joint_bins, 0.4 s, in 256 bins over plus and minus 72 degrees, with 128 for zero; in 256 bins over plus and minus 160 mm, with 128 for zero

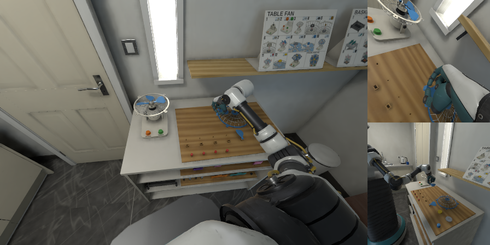R joints 13 50 103 48 -79 6, 471 -459 179, -10 -4 -99, 99 6 -10, 1, tips 18 35 107, 20 57 108, 7 45 63, -11 43 56, -22 41 52. Torso joints 384. Base. Head -26 47. Camera 70 -41 705, 60 -30 -74, -44 -90 0

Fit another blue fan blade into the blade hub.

137 117 126 111 116 137 0 128 128 128 128 128 128 128 128 128 128 128 128 128 128 128 128 128 128 128 128 128
